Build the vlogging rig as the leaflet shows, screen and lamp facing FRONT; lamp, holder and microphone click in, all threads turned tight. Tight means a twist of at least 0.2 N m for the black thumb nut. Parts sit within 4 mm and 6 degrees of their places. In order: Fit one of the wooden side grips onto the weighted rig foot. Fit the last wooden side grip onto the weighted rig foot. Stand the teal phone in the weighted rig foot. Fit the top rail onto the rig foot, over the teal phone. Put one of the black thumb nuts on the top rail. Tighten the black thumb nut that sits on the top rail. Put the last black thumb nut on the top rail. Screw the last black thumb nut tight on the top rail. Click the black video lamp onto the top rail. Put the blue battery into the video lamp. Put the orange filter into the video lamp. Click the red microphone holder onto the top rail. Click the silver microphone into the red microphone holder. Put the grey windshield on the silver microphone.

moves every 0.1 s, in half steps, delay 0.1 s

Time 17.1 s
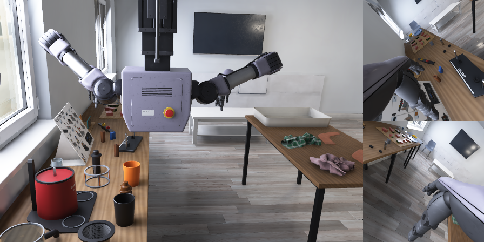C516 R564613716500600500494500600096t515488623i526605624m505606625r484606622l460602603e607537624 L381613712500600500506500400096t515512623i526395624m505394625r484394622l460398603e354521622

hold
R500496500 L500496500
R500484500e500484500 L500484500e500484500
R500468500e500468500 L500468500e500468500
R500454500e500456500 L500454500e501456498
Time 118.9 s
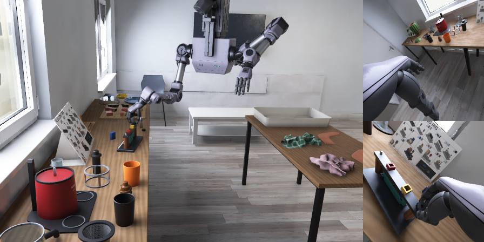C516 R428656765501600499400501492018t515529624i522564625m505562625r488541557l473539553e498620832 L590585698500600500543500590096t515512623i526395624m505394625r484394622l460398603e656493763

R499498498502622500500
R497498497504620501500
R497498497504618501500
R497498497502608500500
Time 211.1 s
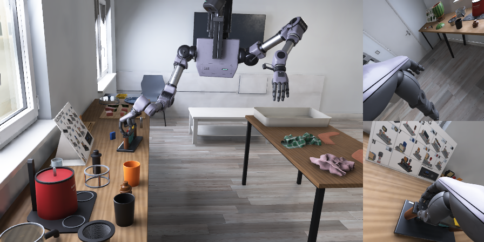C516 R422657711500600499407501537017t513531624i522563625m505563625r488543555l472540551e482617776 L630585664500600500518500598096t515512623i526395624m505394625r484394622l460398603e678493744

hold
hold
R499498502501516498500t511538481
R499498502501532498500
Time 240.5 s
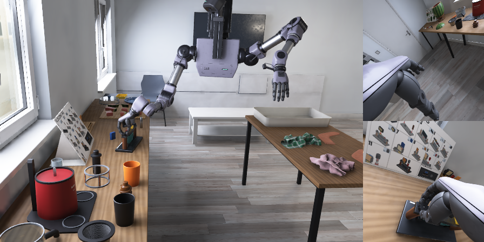C516 R421657709500600499409501541016t508534623i522562624m505568625r489540559l473538554e481616773 L630585664500600500518500598096t515512623i526395624m505394625r484394622l460398603e678493744

hold
Rt516536482r500501498l500501498
R501500510t513528488i499487495m500485494r500501499l500501499
R502500505501502498500t504510497i500496498m500495498r500500501l500500501
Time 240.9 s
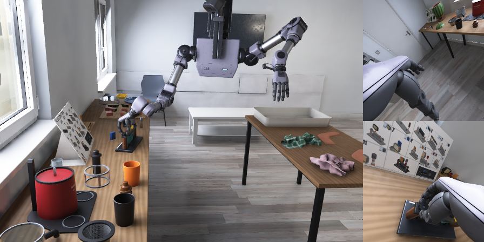C516 R421657709500600499409501542016t509534623i522562624m505568625r488542557l472539551e481615772 L630585664500600500518500598096t515512623i526395624m505394625r484394622l460398603e678493744

R500500500498500499500t499500500i500501500m500501500r500499501l500499501
Rt499499500
R501494503i500501500
R501476503t501500500i500501500m500500499
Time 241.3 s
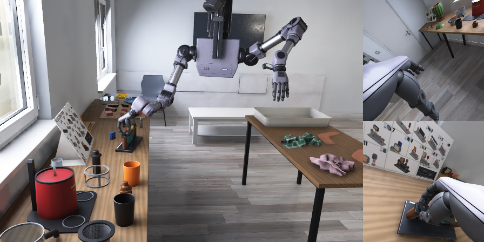C516 R420656709500600498409501542021t507531623i522564625m505570625r488541558l473538553e481615772 L630585664500600500518500598096t515512623i526395624m505394625r484394622l460398603e678493744

R496456503501498498500t501498500i500502500m500502500
R486432501501492498500t503492500i501506500m500507500r500500503l500500502
R472414505502484501500t505489501i501509501m500508501r500499505l500499504
R462404507502476501500t505491501r500499506l500499505
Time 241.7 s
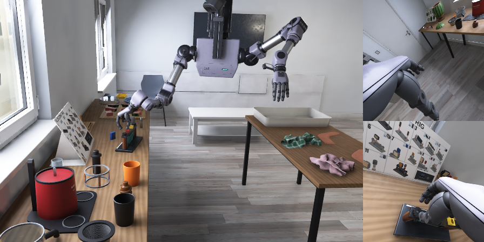C516 R418643709501600499407501537032t510525623i523570625m505575625r489540560l473538554e476613772 L630585664500600500518500598096t515512623i526395624m505394625r484394622l460398603e678493744

R458406509500474500500t504495501m500502501r500500505l500499504
R457406508500474500500t503498500m500499500l500500503
R458406509500474500500t502499500m500498500r500500502
R459408507500474500500m500497500
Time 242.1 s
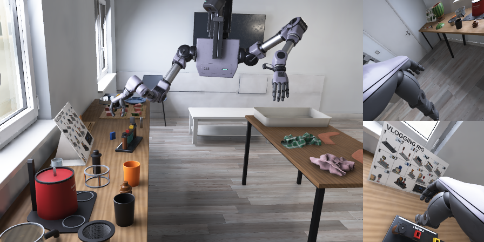C516 R409623711501600499402501519039t515520624i523573626m505576625r489540565l473537559e465608775 L630585664500600500518500598096t515512623i526395624m505394625r484394622l460398603e678493744

R463416509500476500500r500500501
R469432506500480500500m500498500
R479456505500486500500
R490478501
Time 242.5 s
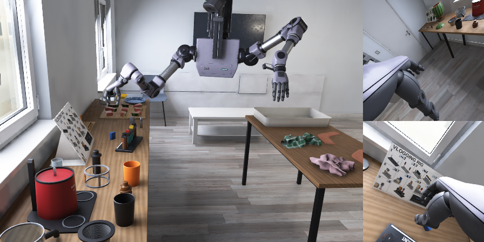C516 R403609712501600499400501504039t515520624i523574626m505574625r489540566l473538559e456601778 L630585664500600500518500598096t515512623i526395624m505394625r484394622l460398603e678493744

R497492501
hold
hold
B499499499
B498493495
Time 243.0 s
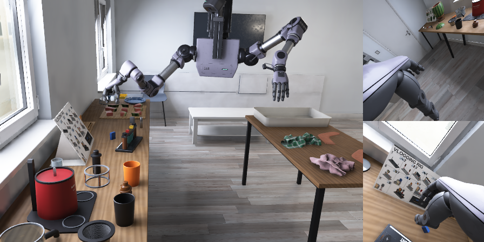C516 R402608713501600499400501503038t515520624i523574626m505574625r489540566l473538559e455600778 L630585664500600500518500598096t515512623i526395624m505394625r484394622l460398603e678493744

B495481486
B492467476
B489454467
B487445461
